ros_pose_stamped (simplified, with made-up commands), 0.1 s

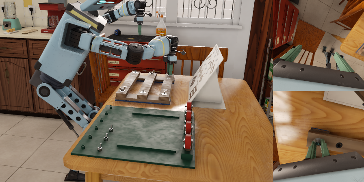R 634 -89 823, 0 0 -100, 22 -97 0, 16. L 448 377 1019, 0 0 -100, 0 -100 0, 110. Base. Camera 368 -1925 1338, 3 94 -33, 100 -2 2
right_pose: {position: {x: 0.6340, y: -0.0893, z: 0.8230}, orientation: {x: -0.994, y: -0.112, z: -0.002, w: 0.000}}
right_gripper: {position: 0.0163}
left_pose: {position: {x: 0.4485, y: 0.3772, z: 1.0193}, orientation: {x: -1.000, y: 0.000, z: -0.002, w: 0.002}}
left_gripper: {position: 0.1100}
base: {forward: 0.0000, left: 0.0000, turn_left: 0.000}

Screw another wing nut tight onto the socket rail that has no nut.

right_pose: {position: {x: 0.6339, y: -0.0893, z: 0.8230}, orientation: {x: -0.993, y: -0.116, z: -0.002, w: 0.001}}
right_gripper: {position: 0.0079}
left_pose: {position: {x: 0.4486, y: 0.3771, z: 1.0192}, orientation: {x: -1.000, y: 0.000, z: -0.003, w: 0.002}}
base: {forward: 0.0001, left: -0.0001, turn_left: 0.000}
